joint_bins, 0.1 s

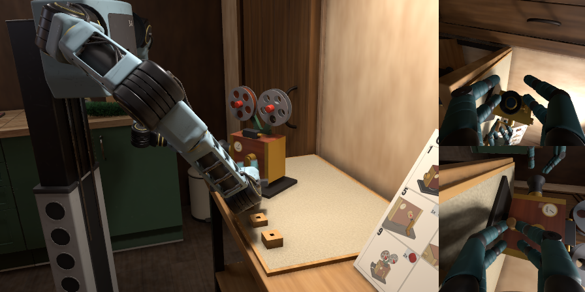R joints 65 38 -124 73 27 50 24, 443 -57 64, 8 97 -23, -10 23 97, 9, tips 18 -13 134, 19 12 130, -19 16 131, -19 -17 131. L joints -16 45 -71 119 -82 -83 -63, 300 172 93, 97 15 -20, 17 19 97, 37, tips 19 27 131, 19 -27 131, -19 -26 131, -19 27 131. Torso joints 827. Base. Camera 446 -983 456, -9 95 -31, 100 8 -5

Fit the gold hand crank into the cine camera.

128 128 128 128 128 128 128 0 128 121 130 128 135 132 128 128 128 128 128 128 128 128 128 128 128 128 128 85 128 128 128 128 128 128 128 128 128 128 128 128 128 128 128 128
